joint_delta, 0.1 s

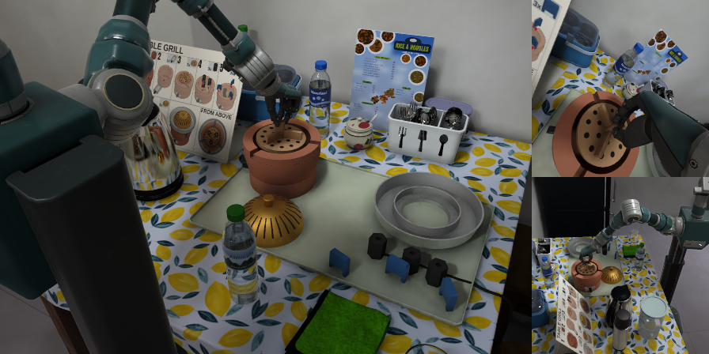R joints -45 137 -72 110 -41 -25 -111, 127 -671 203, -1 0 -100, 0 -100 0, 7, tips 15 35 124, 23 55 124, 7 61 125, -10 43 56, -22 42 50. Torso joints 809. Base. Camera -560 183 845, 53 -60 -60, -77 -63 -4

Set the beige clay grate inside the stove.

R501501499500499501500493t500519493i499497499m498483491r500499500l501499501 B500500500
